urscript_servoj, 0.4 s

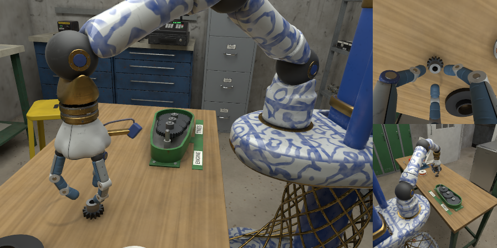R joints -29 52 3 65 -3 63 -43, 573 293 57, 0 -1 -100, 27 96 -1, 38, tips 0 -27 146, 23 13 146, -23 14 146. Torso joints 526. Base. Camera 443 724 387, -10 -91 -40, -99 9 5
servoj([-0.4982, 0.9124, 0.0450, 1.1340, -0.0499, 1.1038, -0.7501])
rq_move(187)
set_thumb([0.000, -0.027, 0.146])
set_index([0.023, 0.013, 0.146])
set_middle([-0.023, 0.014, 0.146])
set_torso([0.526])
set_base([0.000, 0.000, 0.0000])

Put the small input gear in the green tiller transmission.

servoj([-0.4983, 0.9490, 0.0457, 1.1535, -0.0533, 1.0460, -0.7467])
rq_move(210)
set_thumb([0.000, -0.022, 0.146])
set_index([0.018, 0.011, 0.146])
set_middle([-0.017, 0.010, 0.146])
